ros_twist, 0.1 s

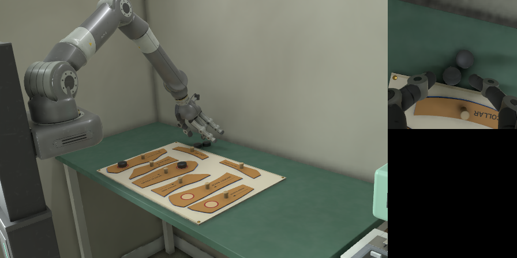R 714 254 58, 35 9 -93, 26 -96 0, 51, tips 0 -38 176, 30 122 159, 0 36 178, -30 125 157. Base. Camera -289 -1217 660, 53 79 -31, 81 -58 -8

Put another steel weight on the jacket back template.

twist: {linear: {x: 0.002, y: 0.000, z: -0.062}, angular: {x: 0.00, y: 0.00, z: 0.00}}
gripper: {position: 0.052}
thumb: {thumb_x: 0.000, thumb_y: 0.000, thumb_z: 0.000}
index: {index_x: 0.000, index_y: 0.000, index_z: 0.000}
middle: {middle_x: 0.000, middle_y: 0.000, middle_z: 0.000}
ring: {ring_x: 0.000, ring_y: 0.000, ring_z: 0.000}
cmd_vel: {linear: {x: 0.000, y: 0.000}, angular: {z: 0.00}}
